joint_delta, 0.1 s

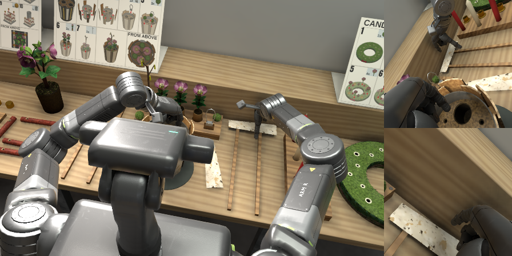R joints 95 25 -120 53 -89 36 -147, 697 -235 924, 0 0 -100, 100 5 0, 72, tips 15 -13 123, 15 106 123, 6 43 74, -10 40 66, -21 40 59. L joints 66 29 -47 109 63 -89 17, 470 60 1064, 0 0 -100, -70 72 0, 26, tips 15 -18 125, 15 -75 125, 6 -44 74, -10 -40 66, -21 -39 60. Torso joints 325. Base. Camera -194 -88 1796, 68 8 -73, 17 -98 6

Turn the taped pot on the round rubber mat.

R500500500500500500500499t500501500i500500501m500501499r500500499l500500500 L459510486508471534491499t500500500i500500500m500500499r500500499l500500499 B500500500
